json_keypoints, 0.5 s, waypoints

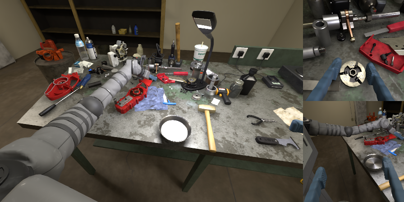R 310 -222 289, 13 94 -32, 99 -13 1, 124. L 860 303 21, 73 -19 -66, -26 -97 0, 55. Camera 98 28 532, 69 25 -68, 34 -94 0
{"right": {"points": [294.6, -334.9, 327.0, 238.3, -212.7, 288.4, 381.0, -231.6, 289.2]}, "left": {"points": [772.7, 325.7, 99.4, 850.6, 266.6, 20.4, 869.8, 338.9, 20.6]}}

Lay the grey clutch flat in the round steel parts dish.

{"right": {"points": [315.4, -310.5, 326.3, 277.0, -184.9, 284.3, 408.3, -219.7, 279.9]}, "left": {"points": [766.9, 327.1, 136.9, 846.2, 273.4, 57.9, 862.6, 335.2, 58.1]}}
